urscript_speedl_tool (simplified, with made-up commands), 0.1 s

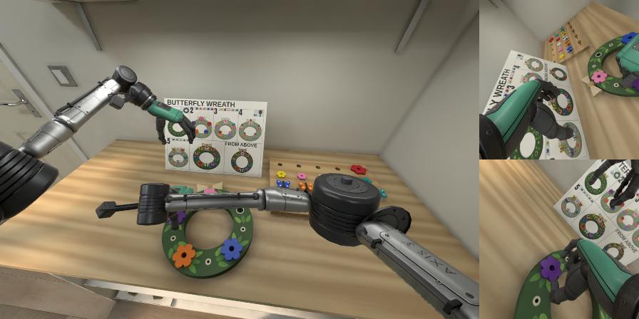R -190 438 277, -1 100 0, -15 -1 99, 35, tips 15 13 110, 15 81 111, 6 44 73, -10 41 62, -22 40 57. L -222 303 484, 0 100 0, -100 0 -9, 78, tips 15 0 124, 21 -93 125, 4 -93 125, -12 -93 122, -27 -91 108. Base. Head 3 32. Camera 481, 0 63 78, 100 1 0

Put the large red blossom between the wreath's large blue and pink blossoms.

right: speedl(in_tool([-0.217, 0.032, -0.029, -0.02, 0.02, 0.32]), a=5)
right: rq_move(163)
right: set_thumb([0.000, 0.000, 0.000])
right: set_index([0.000, 0.000, 0.000])
right: set_middle([0.000, 0.000, 0.000])
right: set_ring([0.000, 0.000, 0.000])
right: set_little([0.000, 0.000, 0.000])
left: speedl(in_tool([0.000, 0.000, 0.000, 0.00, 0.00, 0.00]), a=5)
left: rq_move(48)
left: set_thumb([0.000, 0.000, 0.000])
left: set_index([0.000, 0.000, 0.000])
left: set_middle([0.000, 0.000, 0.000])
left: set_ring([0.000, 0.000, 0.000])
left: set_little([0.000, 0.000, 0.000])
set_base([0.000, 0.000, 0.00])
set_head([0.00, 0.00])
